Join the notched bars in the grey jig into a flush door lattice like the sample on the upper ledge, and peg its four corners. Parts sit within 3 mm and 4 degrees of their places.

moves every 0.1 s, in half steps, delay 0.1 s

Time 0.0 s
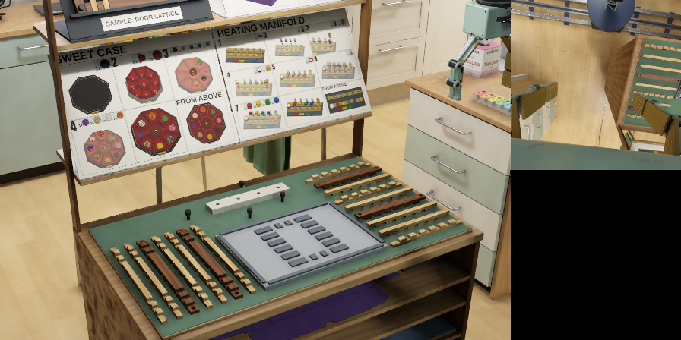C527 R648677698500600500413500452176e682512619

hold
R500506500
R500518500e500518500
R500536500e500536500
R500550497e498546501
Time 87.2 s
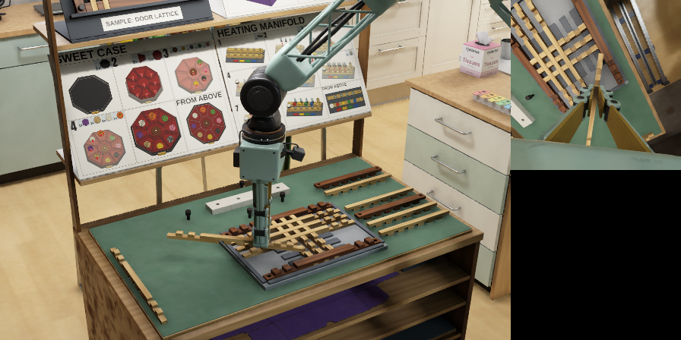C527 R506719592498600499490499401011e593556572

R578500542502462496500
R578498542500464497500
R578500542500464497500
R580500543502462496500
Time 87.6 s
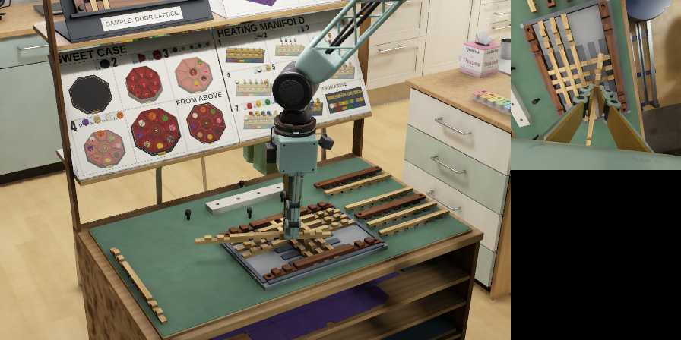C527 R522719601498600499518500402011e602550577

R578500542502462496500
R577500540502464496500
R572502537500468497500
R547514526500478497500
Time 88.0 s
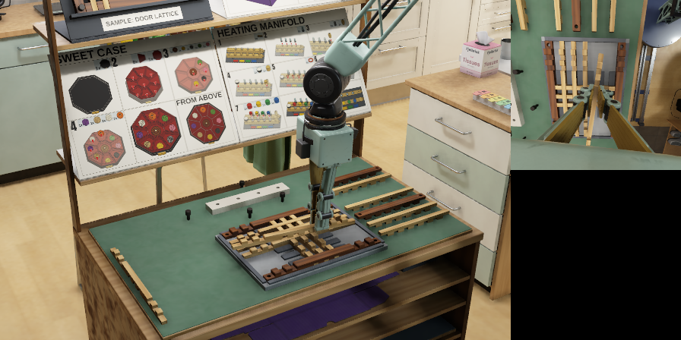C527 R539720610499600499543500410011e611545582

R524524514500488497500
R508522504
R501510502
hold
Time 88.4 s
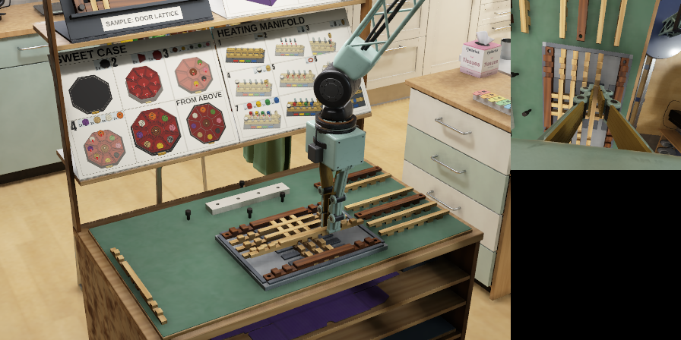C527 R542723611500600499548499412011e610546584

hold
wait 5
R500504500
R500510500
R500516500
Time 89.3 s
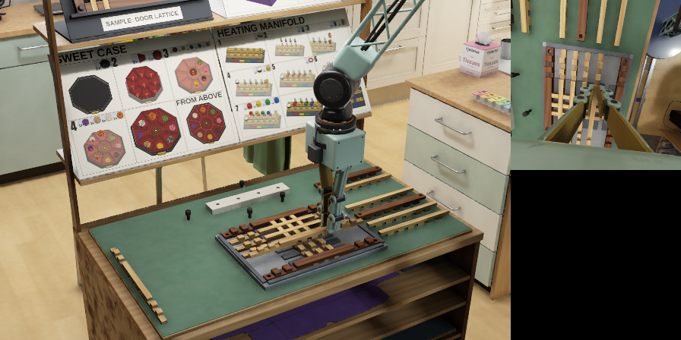C527 R542724611500600500548500412011e609546584

R500518500
R500518500
R500516500
R500510500501498502500
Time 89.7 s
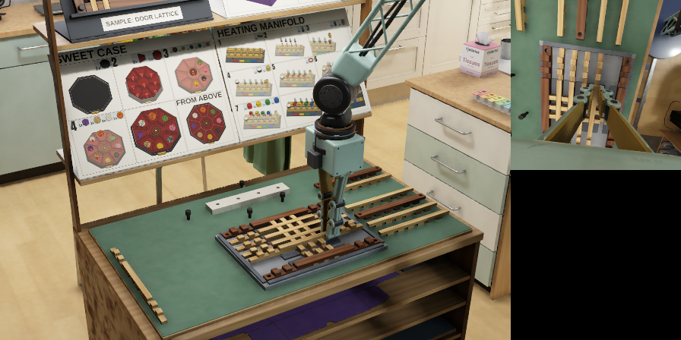C527 R542728611500600499548500412011e607548585

R500506500
hold
hold
R500504500500500500510
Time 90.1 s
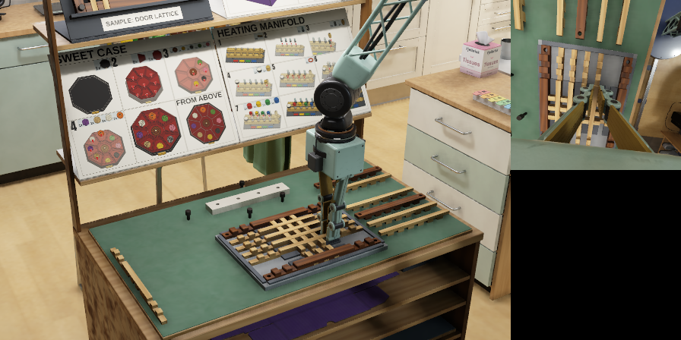C527 R542728611500600500549500413011e607548585

R500504500500500500507
hold
hold
hold
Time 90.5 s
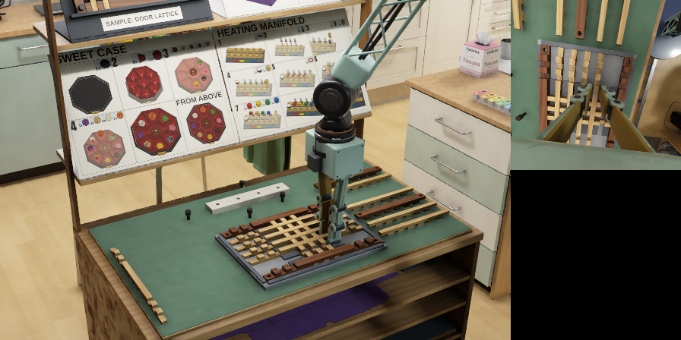C527 R542729611500600500549500413018e606549585

hold
hold
hold
R491464495500504500500
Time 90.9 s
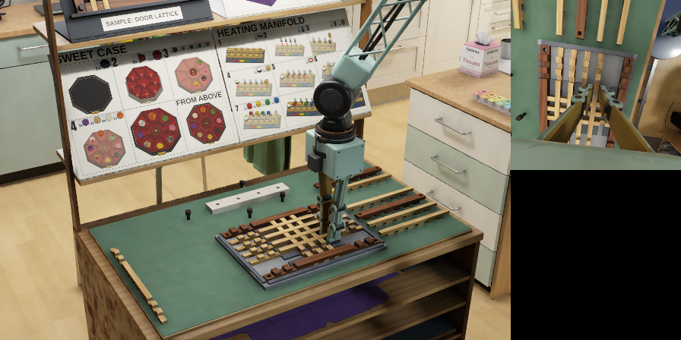C527 R542729611500600500549500413018e606549585

R477434488500510500500
R451442475500522500500
R428482463500532500500
R415502456499536498500
